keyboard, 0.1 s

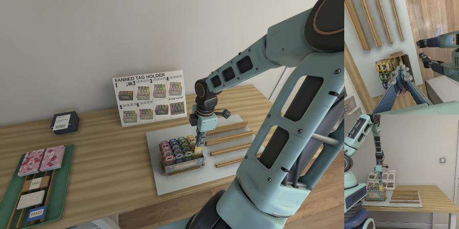R 118 587 415, 1 100 -5, 26 -5 -97, 0. Base. Head -15 45. Camera 784, 0 71 71, 100 0 0

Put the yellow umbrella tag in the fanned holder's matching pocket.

> f12 x1
